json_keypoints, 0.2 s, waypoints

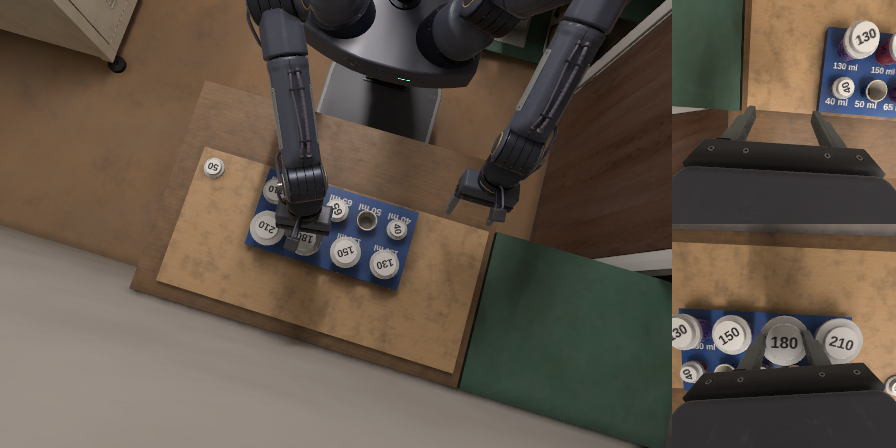R 665 -54 133, 34 3 -94, 13 -99 1, 53. L 512 281 157, 35 0 -94, -1 -100 0, 80. Base. Camera 761 45 1119, -15 -4 -99, -29 96 0
{"right": {"points": [624.6, -58.4, 246.1, 660.4, -18.1, 132.9, 669.7, -90.4, 133.6]}, "left": {"points": [470.2, 281.9, 269.6, 511.6, 231.3, 157.1, 512.1, 331.6, 157.0]}, "base": [0.0, 0.0, 0.000]}

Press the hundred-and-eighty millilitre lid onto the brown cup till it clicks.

{"right": {"points": [624.0, -57.0, 242.2, 660.0, -17.2, 129.1, 669.2, -88.1, 129.6]}, "left": {"points": [469.2, 285.3, 269.6, 510.6, 235.1, 157.1, 511.1, 335.3, 157.2]}, "base": [-0.1, -0.1, 0.000]}
